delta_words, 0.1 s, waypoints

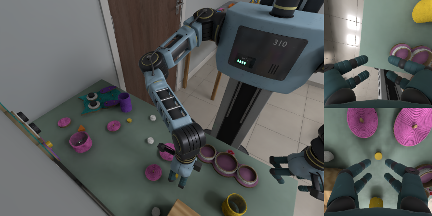R 65 573 236, 0 100 0, 50 0 87, 29, tips 19 -23 131, 19 23 131, -19 23 131, -19 -23 131. L 380 517 193, 0 100 0, -92 0 40, 35, tips 18 26 110, 19 -26 110, -19 -25 110, -19 26 110. Base. Camera 618, 0 72 70, 100 1 0

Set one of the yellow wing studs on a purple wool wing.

R left 2 away 1 open 1t500500500i500500500m500500500r500501500 L right 0 close 1t500500500i500500501m500500500r500500500 B500500500
